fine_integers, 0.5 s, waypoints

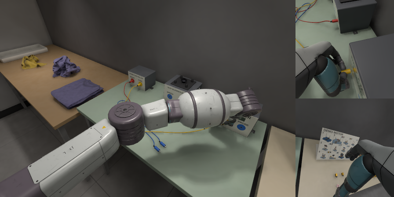R 712 -366 1270, 0 0 -100, 82 -57 0, 119, tips 21 -14 152, 30 130 154, 6 130 155. L 1009 -37 904, 40 -28 -87, 6 -94 33, 0, tips 23 -43 133, 27 -70 136, 9 -56 79. Base. Camera 341 -84 1485, 61 51 -60, 63 -77 -1
71237,-36600,127029,27788,14643,0,11900,2130,-1356,15192,2994,12957,15361,575,13026,15452,100856,-3722,90431,27569,1882,5686,0,2341,-4328,13307,2749,-6991,13593,870,-5555,7900,0,0,0

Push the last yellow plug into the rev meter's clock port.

71393,-36608,126941,27795,14647,-14,11900,2124,-1353,15192,2996,12954,15362,572,13023,15453,102418,-3768,90314,27571,1909,5693,0,2766,-6460,12134,3200,-4875,12061,842,-5554,7950,-14,2,0
